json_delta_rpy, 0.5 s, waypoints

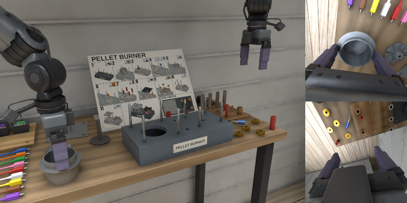R 290 -375 223, 0 0 -100, 99 -12 0, 94. L 215 328 64, 0 0 -100, 100 8 0, 94. Base. Camera -367 312 373, 88 -37 -31, -40 -92 -3

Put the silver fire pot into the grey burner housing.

{"right": {"position": {"x": -0.7, "y": 0.7, "z": -0.3}, "rotation": {"roll": 0.2, "pitch": -0.1, "yaw": -0.5}}, "left": {"position": {"x": 0.7, "y": -0.2, "z": 0.3}, "rotation": {"roll": 0.0, "pitch": 0.0, "yaw": -0.5}, "grip": 0.74}, "base": {"forward": -0.1, "left": 0.0, "turn_left": 0.0}}
